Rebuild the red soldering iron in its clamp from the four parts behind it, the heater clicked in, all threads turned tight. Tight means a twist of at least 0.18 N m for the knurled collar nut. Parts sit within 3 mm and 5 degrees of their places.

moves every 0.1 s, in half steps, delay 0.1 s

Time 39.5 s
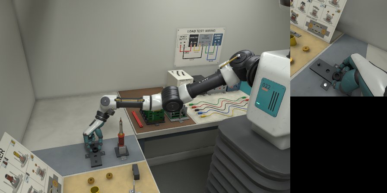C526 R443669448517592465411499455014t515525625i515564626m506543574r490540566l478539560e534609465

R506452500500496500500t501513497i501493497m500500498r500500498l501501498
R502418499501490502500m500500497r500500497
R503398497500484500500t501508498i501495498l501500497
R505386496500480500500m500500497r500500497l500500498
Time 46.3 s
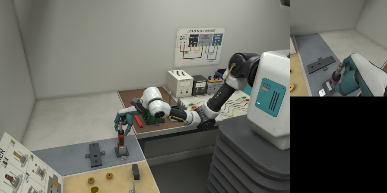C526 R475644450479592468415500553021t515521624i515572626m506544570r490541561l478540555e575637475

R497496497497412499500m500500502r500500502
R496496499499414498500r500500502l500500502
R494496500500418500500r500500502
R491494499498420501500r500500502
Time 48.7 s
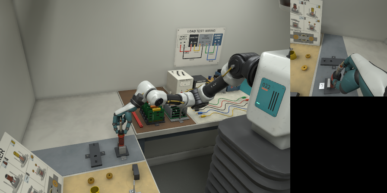C526 R475644450490592462404501527010t515529624i515565625m507544567r491540559l479540554e574632487

R507496496501592502500
R507496496500594500500t501514497i502485496m500500497r499501498l500501498
R506496494502598499500
R506496492502604499500t501512497i502488497m500501498r499501499l500501499
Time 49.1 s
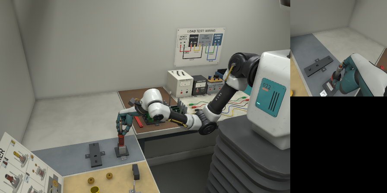C526 R476644450468592476442501581011t515528624i515564625m507544564r490541557l479541552e573640452

R505496490502608499500t502514496i502487496r500502499
R503496491502596499500t502514496
R502496493502574499500i502486496
Rt501507498i501492498
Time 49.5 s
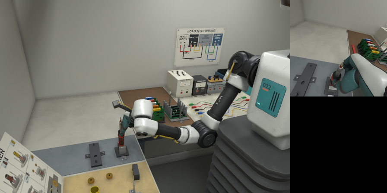C526 R476644449461592504510500600011t515529624i515565626m507545562r490542556l478542551e562634434

R504496501500490500500t500499500i500499500r500499500
R504496505500446500500t500497500i500502500
R503496508500412500500t500496500i500504500
R502496506500398500500t499494500i500507500m500500502r500499502l500499501
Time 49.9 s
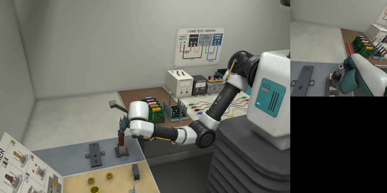C526 R476644449461592497493500600014t515526624i515567626m507545562r490541556l478542551e568638440

R500496506500396500500t499494500m500499506r500499504l500500503
R497496505501400502500t500497500i500503499l500499503
R497496503501402502500m499500506r500500506l501497504
R496496499498406501500i500499500m499500506r500500505l501498505
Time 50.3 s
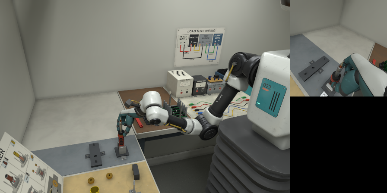C526 R476644450471592475434500575022t514521624i515572626m507544567r490540559l478541554e574640460

R497494499497410499500t500501500m500500505
R497496499497414499500m500500502r500500502
R497496497500414500500m500500502r500500502l500500502
R495496497500416500500
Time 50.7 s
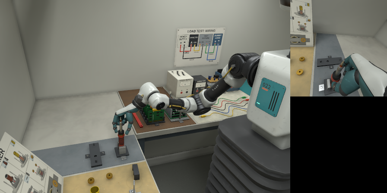C526 R476644450493592462402500519021t515522624i515572626m506544573r490540564l479539558e574627494

R491496499497418499500
R492496501497418499500
R493494498498418501500
R494494496498418501500
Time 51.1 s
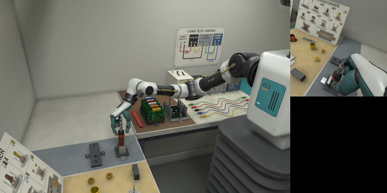C526 R475644450519592466412501453021t515522624i515572626m506544574r490540566l479539560e561614501

R494496494500410500500
R496496493501402502500i500497499
R499494490500410500500t500504500i500494499
R502494493500432500500i500494500
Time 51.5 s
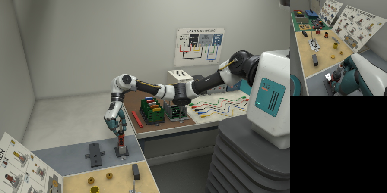C526 R475644450535592484459500409020t515522624i515571625m506544574r490540566l479539560e541612480

R503494497500458500500t500504500
R504496501501482502500t500504500i500496500
Ri500495500
R504498501502500499500t500504500i500499500
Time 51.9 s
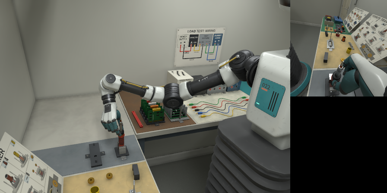C526 R474644449539592493484499401013t515526624i515566626m506544574r490540566l479539560e536609473

R504498499502500499500t500501500i500497499
Rt501505499i502491498m500500499r500500499l500500499
R502496499500514500500t501510497i502486496m500500497r500500497l501500497
R503496501500534500500t501513496i502484495
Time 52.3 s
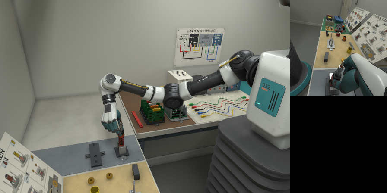C526 R475644449539592493484500401011t515528624i515565626m506544574r490540566l479539559e536609474

R504496507501560502500t502515496m500500497r500500497
R505496509501584502500m500500497r500500497l501500497
R507496508500594500500m500500497
R508496506500592500500t500513497m500500497r500500497
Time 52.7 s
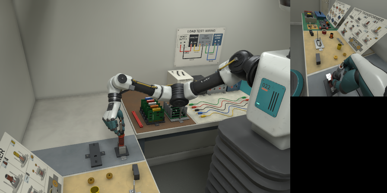C526 R474644450531592477440500420010t516529624i515565625m506544570r491540562l479539556e553614493

R509496501500588500500m500500497r499500497l500500498
R508496499500586500500
R508496499498584501500m500500497r500501497l500501498
R508498499499584503500
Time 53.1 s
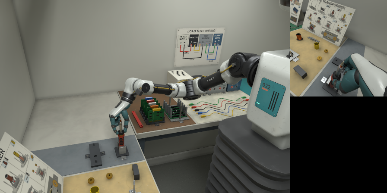C526 R475644450512592463404501471010t514529624i515565625m506544566r490540559l479539553e568616504

R509496497501586502500
R509496497500590500500t502513496m500501498r499501499l500501499
R507496496500590500500
R507496496502592499500
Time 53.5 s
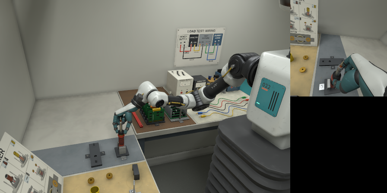C526 R475644450487592463406500534011t515529624i515565625m507544564r490541557l479540552e575633484

R506496494502592499500r500502499l500501499
R506498494502594499500
R506498492502600499500
R505496490502606499500
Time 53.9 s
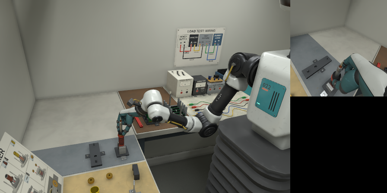C526 R476644450468592476440500580011t515528624i515564625m507545563r490543556l478542551e574641457

R503496491502606499500
R501496491502588499500
R502496493500562500500t501511497i502488497
R501496497500516500500t501504499i501495499
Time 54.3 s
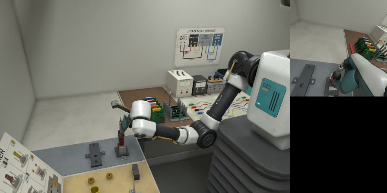C526 R476644449461592503508500600011t515528624i515564625m507545563r490543556l478542551e563635435

R503496501500472500500t500499500i500501500
R504496505500432500500t501497500i500502500
R503496508500404500500t500495500i500504500
R501496508500394500500t500494500i500505500m500499505r500499502l500499501
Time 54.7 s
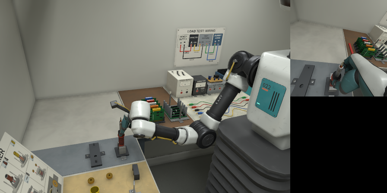C526 R476644449462592495487500599014t515526624i515567625m507545563r490543556l478542551e569639442

R498496507500396500500t500496500m500500506r500498506l500498505
R497496503500400500500m500500506r500498504l500499504
R496496501500406500500m500500506r500497504l501499506
R496496499498410501500m500499504r500498504
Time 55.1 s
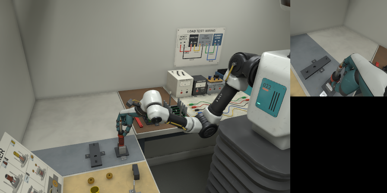C526 R475644450473592473429500570021t515522624i515572625m507544568r490541560l478540554e574640463

R497496499498412501500m500499504l501499504
R497496499498414501500l500500502
R496496499499414498500r500501502
R494496500499416498500l500500501
